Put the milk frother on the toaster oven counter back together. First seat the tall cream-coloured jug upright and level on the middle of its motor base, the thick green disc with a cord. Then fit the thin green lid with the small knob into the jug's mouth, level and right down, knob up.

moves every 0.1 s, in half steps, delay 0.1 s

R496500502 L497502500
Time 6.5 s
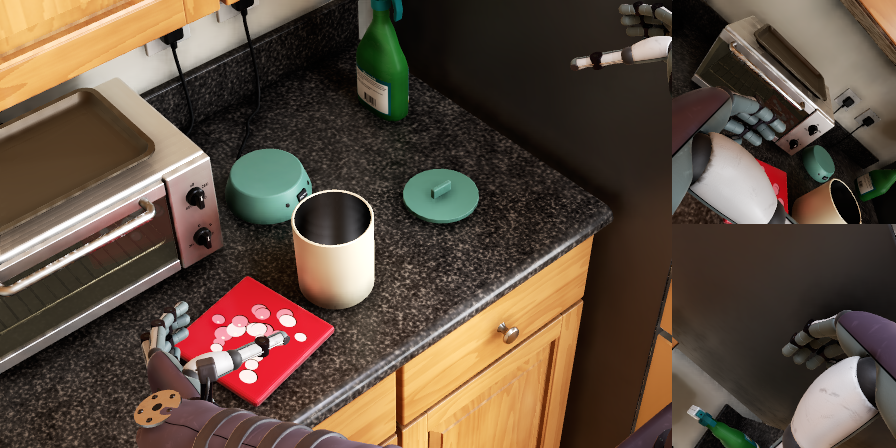C544 R579718554426530560562497578114t515476637i521609641m504609641r487610636l472611618e644690421 L459741455545524586589486457114t515524637i521391641m504391641r487390636l472389618e526688354

R490504499500498497500
R473512491500492492500
R448522482501486484500 L496502499
R426532474501480476500 L494502500
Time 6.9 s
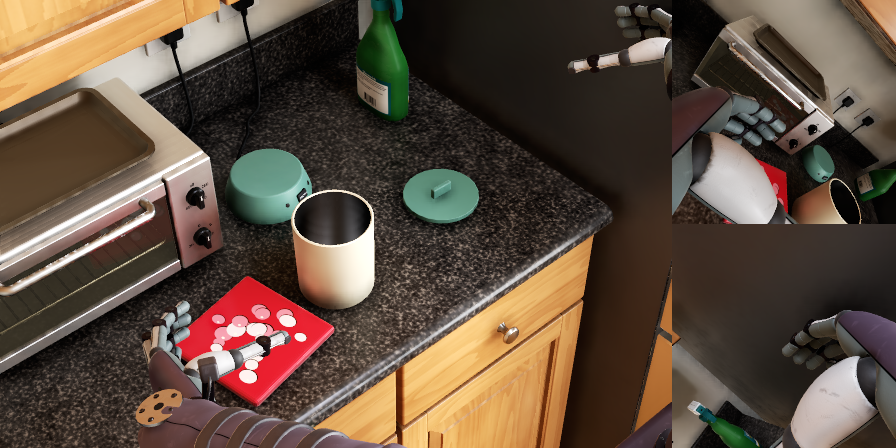C544 R577719553425532558560496580114t515476637i521609641m504609641r487610636l472611618e645690422 L459741455545524586589486457114t515524637i521391641m504391641r487390636l472389618e526688355

R410540470500474470500 L494502500
R400546466500470467500
R397550466502468466500e494484550
R396550468502468466500 L499502501
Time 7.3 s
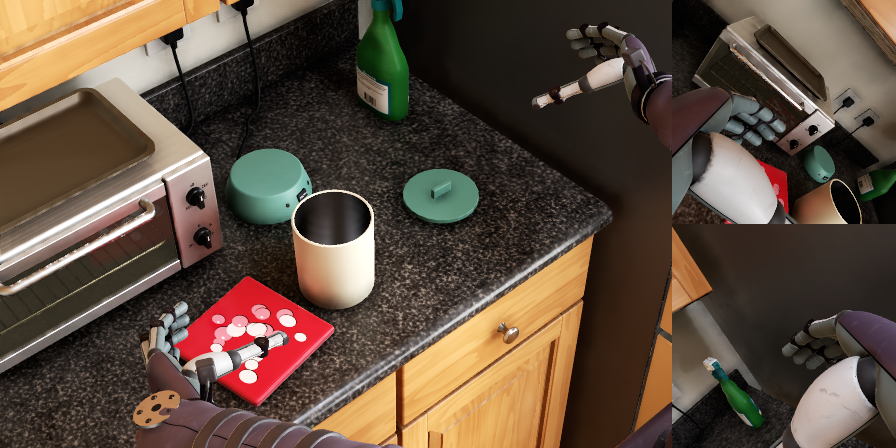C544 R562727547424545547545486588114t515476637i521609641m504609641r487610636l472611618e645688428 L459741455545524586589486457114t515524637i521391641m504391641r487390636l472389618e526688355

R396550468502468466500
R393550468503468467500
R391552467503468467500
R390552468505468466500
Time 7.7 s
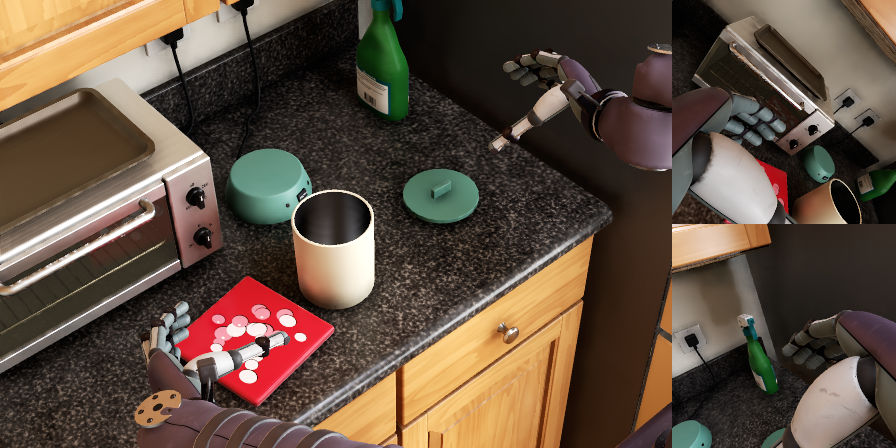C544 R544736541427559533524477594114t515476637i521609641m504609641r487610636l472611618e643685439 L459741455545524586589486457114t515524637i521391641m504391641r487390636l472389618e526688354

R392554469503468467500
R390554471503466467500
R389556472503466467500
R389556472506468467500
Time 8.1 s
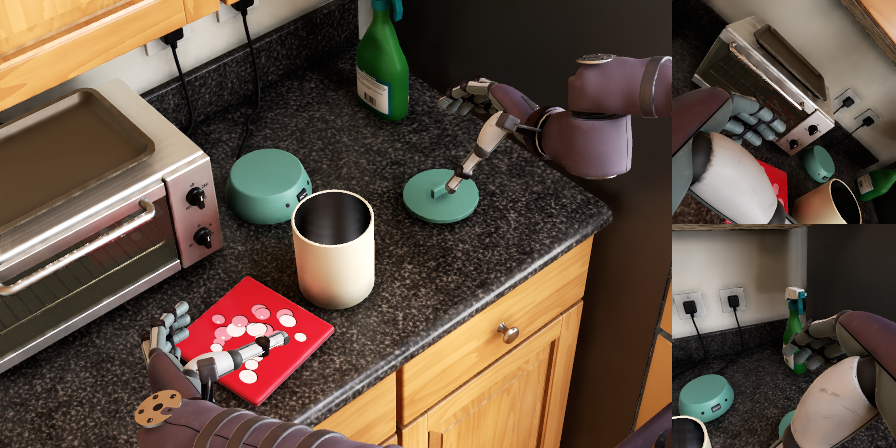C544 R528745536434572522503473596114t515476637i521609641m504609641r487610636l472611618e638683457 L459741455545524586589486457114t515524637i521391641m504391641r487390636l472389618e526688354

R387558474506468467500
R386558475508468469500
R393558479506470470500
R403554483508472474500
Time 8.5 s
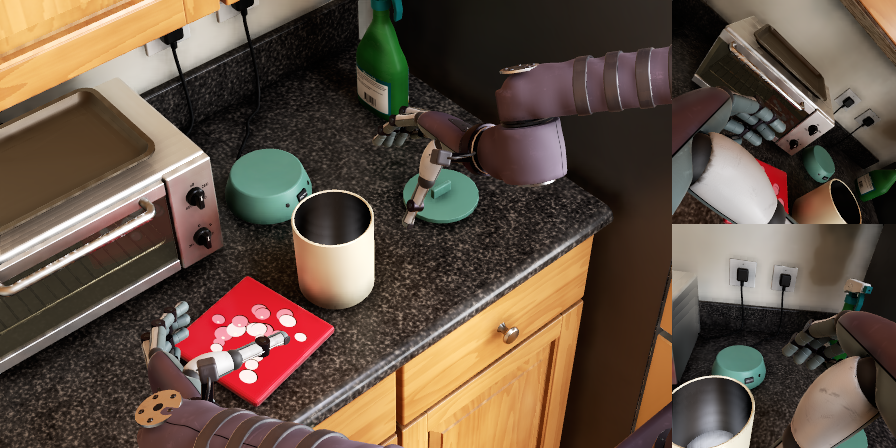C544 R507757530448585512475472593114t515476637i521609641m504609641r487610636l472611618e627685480 L459741455545524586589486457114t515524637i521391641m504391641r487390636l472389618e526688354

R422544487506478479500
R443532490505484486500
R466518495504492493500
R484510499503496497500
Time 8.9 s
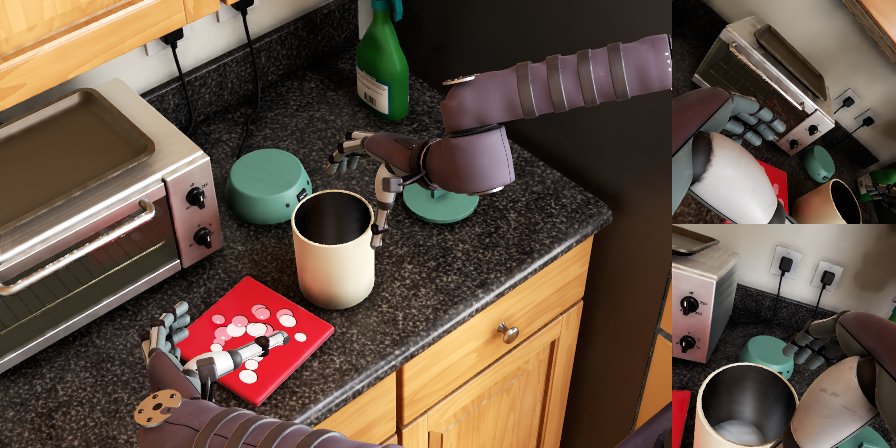C544 R496764528457590509461473588114t515476637i521609641m504609641r487610636l472611618e615691495 L459741455545524586589486457114t515524637i521391641m504391641r487390636l472389618e526688354

R493502499
hold
hold
hold
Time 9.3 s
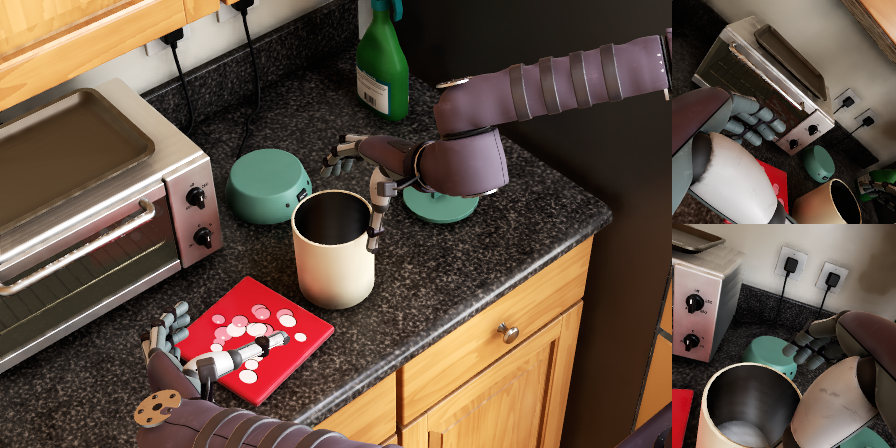C544 R494765527458590509459472587114t515476637i521609641m504609641r487610636l472611618e613692496 L459741455545524586589486457114t515524637i521391641m504391641r487390636l472389618e526688354

hold
hold
R497502500
hold
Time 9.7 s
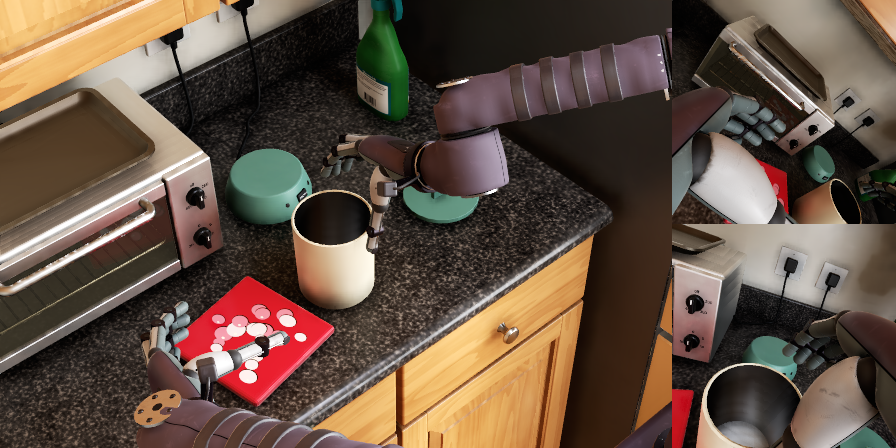C544 R494765527458590509459472587114t515476637i521609641m504609641r487610636l472611618e613692496 L459741455545524586589486457114t515524637i521391641m504391641r487390636l472389618e526688354

hold
hold
hold
Rt500496498i500505497m500502499r500501500
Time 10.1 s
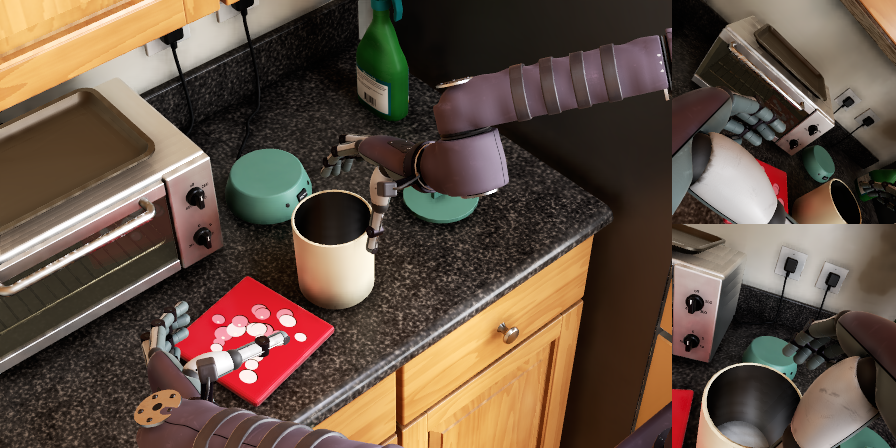C544 R494765527458590509459472587114t515476637i521609641m504609641r487610636l472611618e613692496 L459741455545524586589486457114t515524637i521391641m504391641r487390636l472389618e526688354

Rt500488494i500513492m500509495r500506497l500502499
Rt500482489i500518488m500514491r500512492l499508495
Rt500482487i500518487m500516488r500514490l498513491
Rt500488490i500513490r500515488l498516488
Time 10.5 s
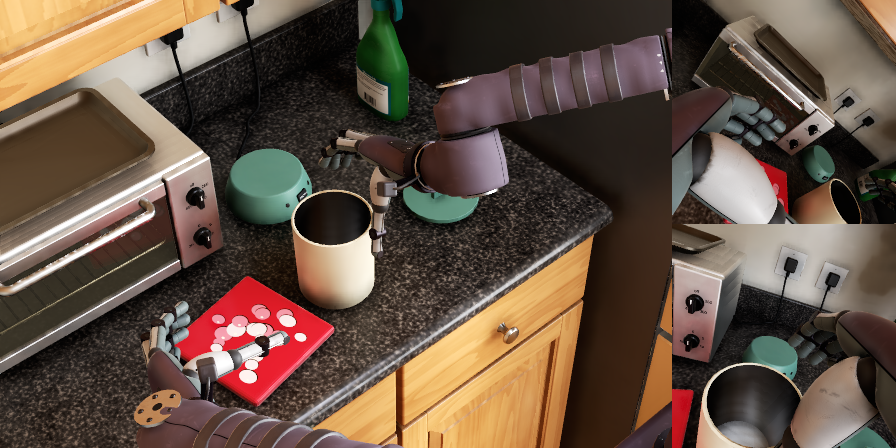C544 R494765528458590509459472587114t515461630i521624631m504620634r487618631l471616615e613692496 L459741455545524586589486457114t515524637i521391641m504391641r487390636l472389618e526688354

Rt500494493m500511491l498515486
Rm500507495r500509493
Rl499505495
R494504500l499504496
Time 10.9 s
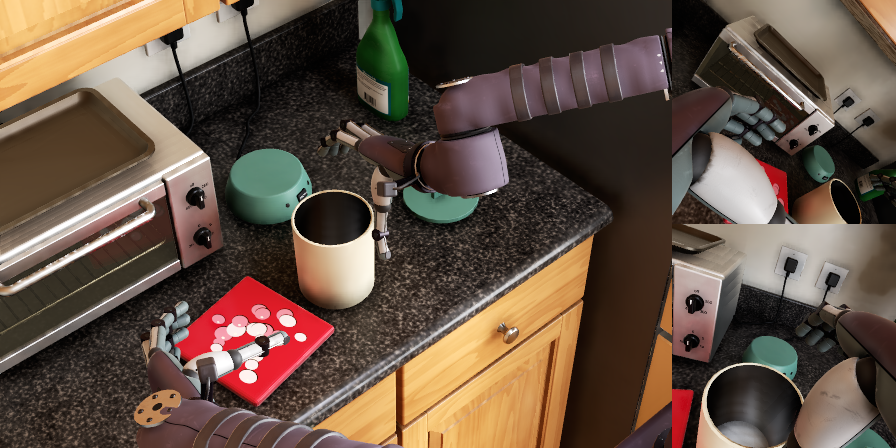C544 R494765528458590509459472587114t515452621i521634623m504633624r487632620l470630604e613692496 L459741455545524586589486457114t515524637i521391641m504391641r487390636l472389618e526688354

R490514499
R482530499t500501501i500499500r500499501l500502498e482514522
R476548499i500498501m500499501e470522532
R472560501t500502502i500499500m500499500r500497503l501497503
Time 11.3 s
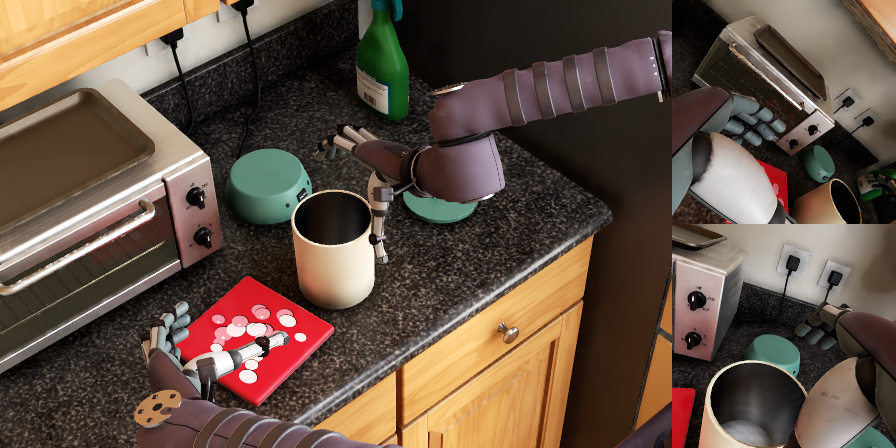C544 R492768527458590509459472587114t515453621i521633624m504633624r487634619l469633601e612693498 L459741455545524586589486457114t515524637i521391641m504391641r487390636l472389618e526688354

R470560502t500505504i500497502m500498501
R472556504t500503503i500496504m500496504r500497503l500497503
R476544502i500498501m500499501
R483534503t500509506i500494502m500496501l500499501
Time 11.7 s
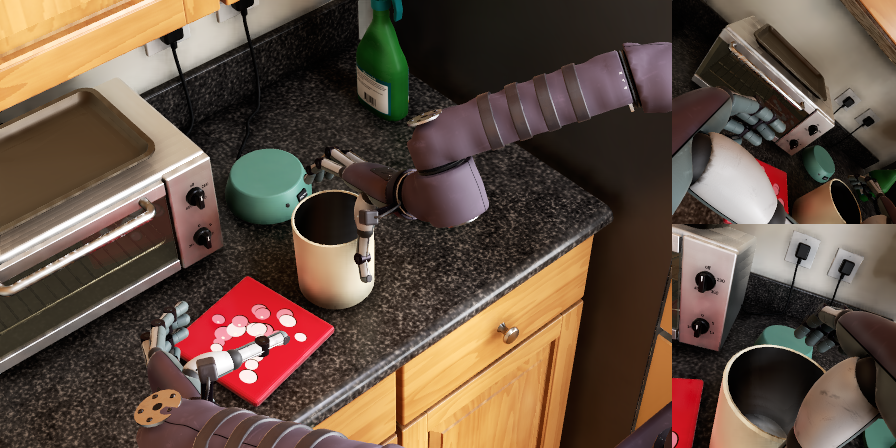C544 R487778528458590509459472587114t515457624i521630626m504630626r487630622l469630604e605698504 L459741455545524586589486457114t515524637i521391641m504391641r487390636l472389618e526688354

R490520502t500500499i500498501m500499501
Rt500506504i500494503m500496502
Rt500502501i500497502m500498501r500495504l501496504
Ri500497502m500497501r500494505l501494505
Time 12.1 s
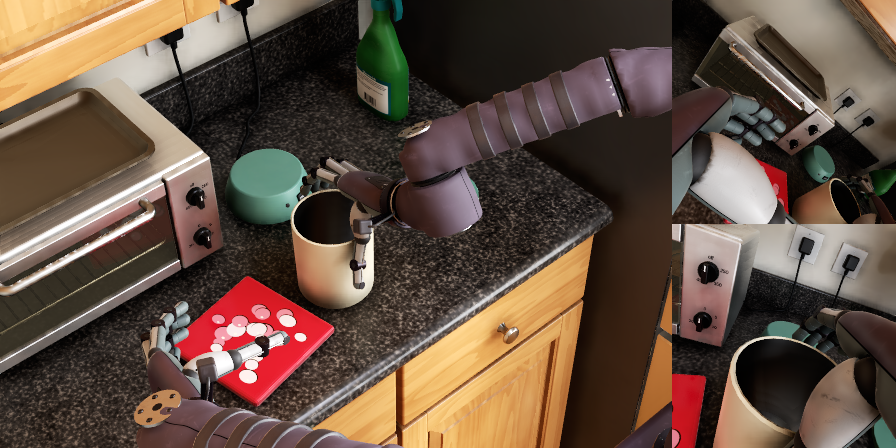C544 R486781528458590509459472587114t515459626i521626628m504628627r487630623l469629604e602699505 L459741455545524586589486457114t515524637i521391641m504391641r487390636l472389618e526688354

Rt500503502i500498502m500498502r500494505
Rt500503502i500497502m500497502r500496502l500497503
Rt500499500i500500501m500499502r500497501l500498502
R496502499i500500501m500499501r500498501l500498502
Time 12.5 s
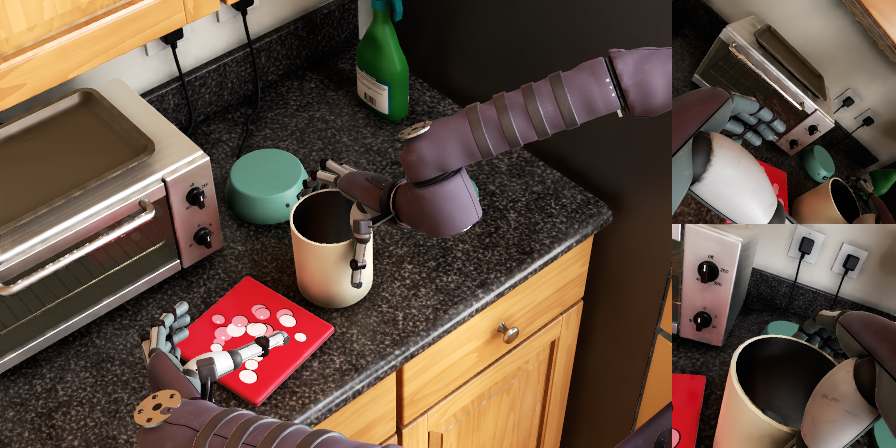C544 R486781528458590509459472587114t516465630i521621631m504624629r488623628l470623610e602700505 L459741455545524586589486457114t515524637i521391641m504391641r487390636l472389618e526688354

Rt499499499i500500501m500499501r500498502l501497502
Rt500502501i500498502m500498502r500497502l501497502
Rt500503502i500497502m500497502
Rt500502503i500498502m500497503r500495503l501495503
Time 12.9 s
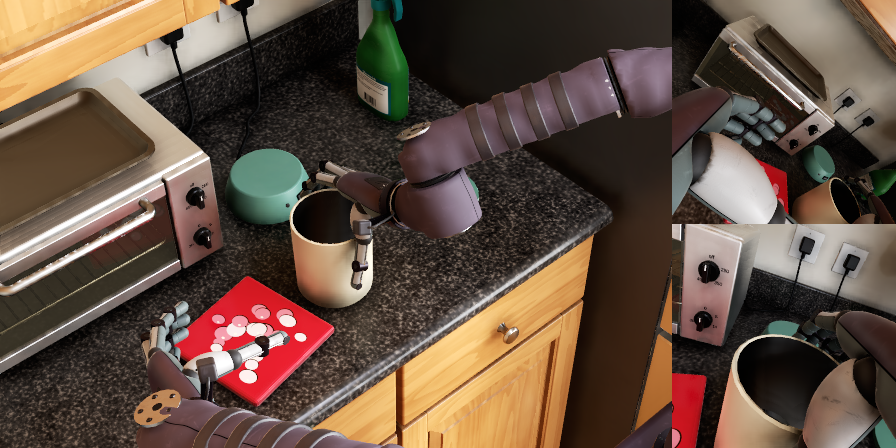C544 R486782528458590509459472587114t515464629i521621632m504623631r488620630l471620612e602700506 L459741455545524586589486457114t515524637i521391641m504391641r487390636l472389618e526688354

Rt500502503i500498503m500497504r500496503
Rt500502502m500497503r500496503l501495503
Rt500503502i500496503m500496503r500495503l500496503
Rt500503501i500500499m500494503r500495503l500496503
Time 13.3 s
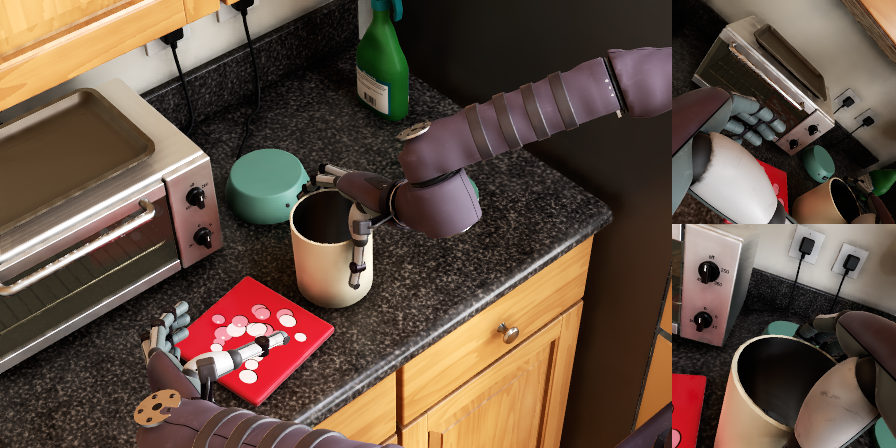C544 R486782528458590509459472587114t515467633i521620635m504619635r488615634l472614616e602700506 L459741455545524586589486457114t515524637i521391641m504391641r487390636l472389618e526688354

Rt500503501m500495503r500495502l500496503
Rt500502501i500501499m500495503r500495501l501495503
Rt500503502m500500501r500499500
Rt500503502i500501500m500501499l500501499
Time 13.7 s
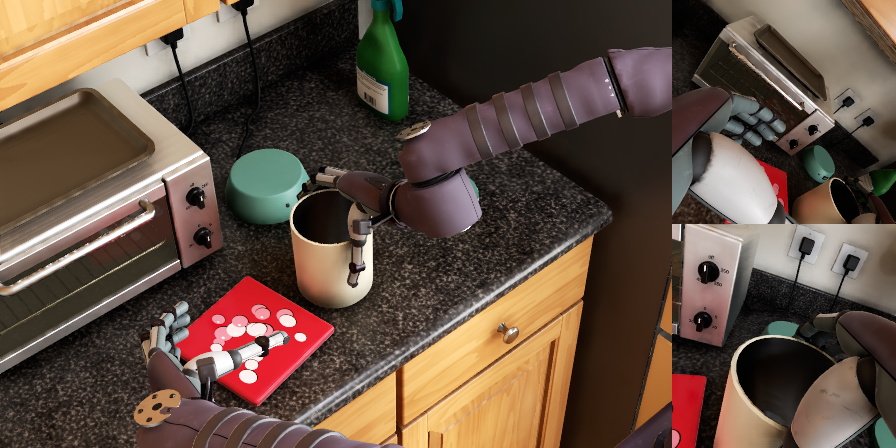C544 R486782528458590509459472587114t515470634i521620634m504614639r488609636l472609619e602700506 L459741455545524586589486457114t515524637i521391641m504391641r487390636l472389618e526688354

Rt500505503
Rt500505502
Rt500505502
Rt500506502i500496501m500498500r500503499l500505497
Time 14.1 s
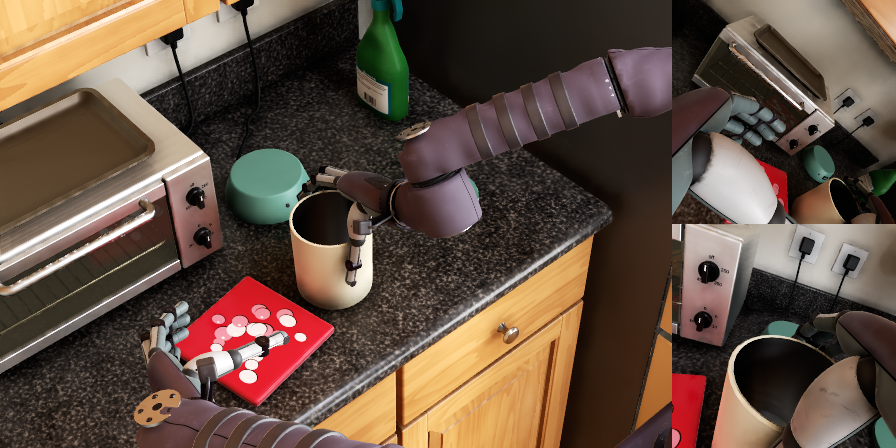C544 R486782528458590509459472587114t515474637i521621634m504615637r488610636l472608620e602700506 L459741455545524586589486457114t515524637i521391641m504391641r487390636l472389618e526688354

Rt500517505i500490503m500494501
Rt500528506i500484504m500491501r500501499
Rt500528505i499485503m500491501r500497500
Ri499486503m500491501r500496501l500503499
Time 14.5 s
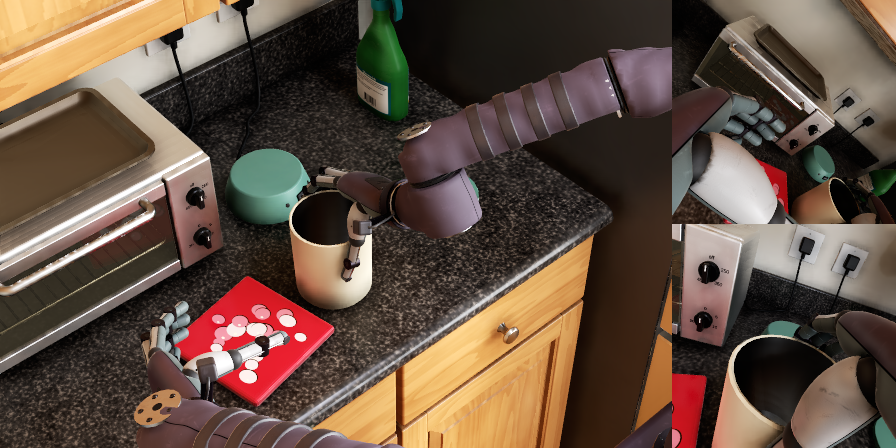C544 R486782528458590509459472587113t515486640i521615636m504613638r488612635l472609619e602700506 L459741455545524586589486457114t515524637i521391641m504391641r487390636l472389618e526688354

Rt500527504i499480505m500486503l500497502
Rt500527504i500480506m500485503r500493502l500498501
Rr500494501l500501500
R499502499r500496501l500501499
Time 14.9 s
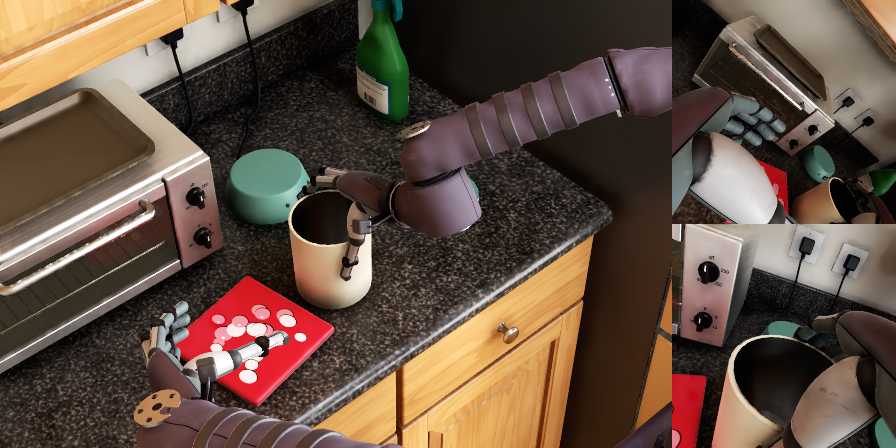C544 R486781528458590509459472587112t515485641i521615637m504611639r487608636l472608620e602700506 L459741455545524586589486457114t515524637i521391641m504391641r487390636l472389618e526688354

hold
hold
R496484504
R495462509t499530504m500488501l500504498
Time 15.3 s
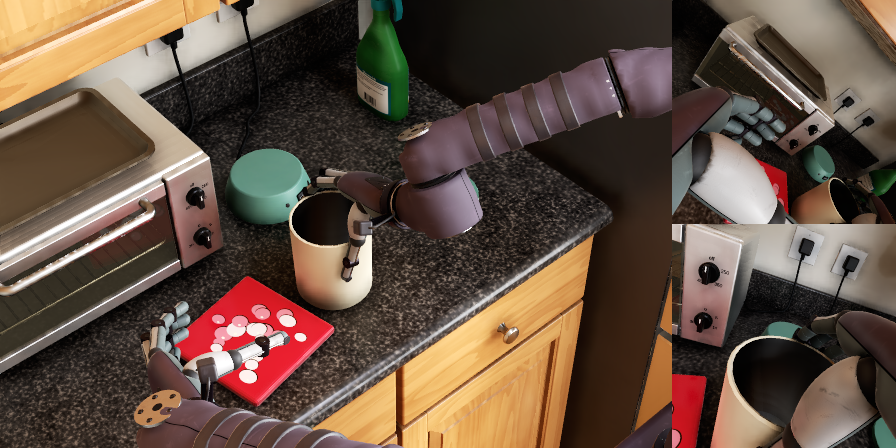C544 R486781528458590509459472587113t516485640i521614637m504611640r487607636l472606621e602699505 L459741455545524586589486457114t515524637i521391641m504391641r487390636l472389618e526688354

R488430516
R484412523
R474408542
R464420565500502500500t501530505i499482504l501500500
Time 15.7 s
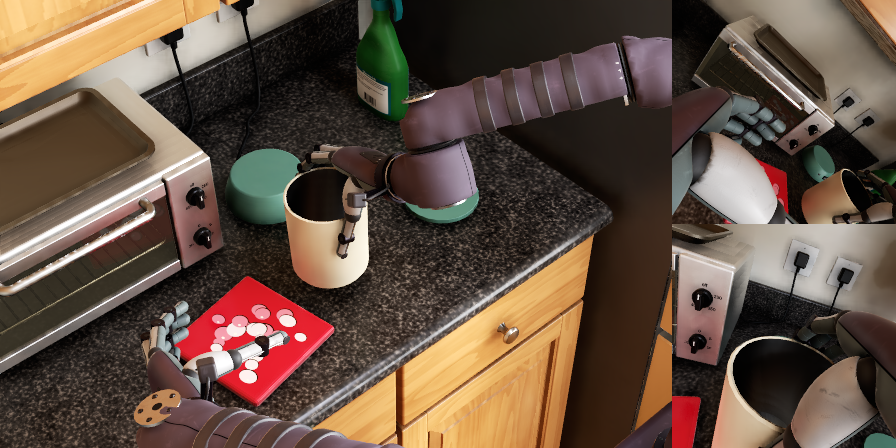C544 R484770531458590509459472587113t515485640i521614637m504610640r487607637l472608620e604698504 L459741455545524586589486457114t515524637i521391641m504391641r487390636l472389618e526688354

R452444589
R443470608
R439486618500502500500
R439494618
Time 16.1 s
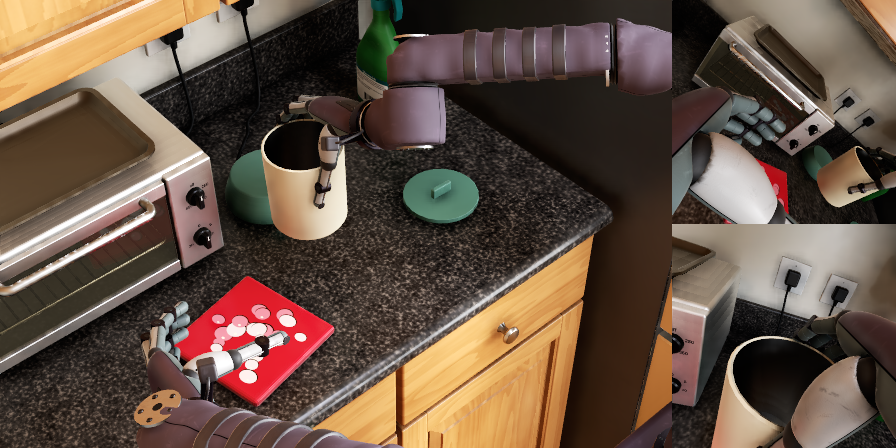C544 R476761547459591509459473587113t515485641i521615637m504611640r487607637l472608620e600702508 L459741455545524586589486457114t515524637i521391641m504391641r487390636l472389618e526688354

R441500609
R444508601
R449514589
R456518579
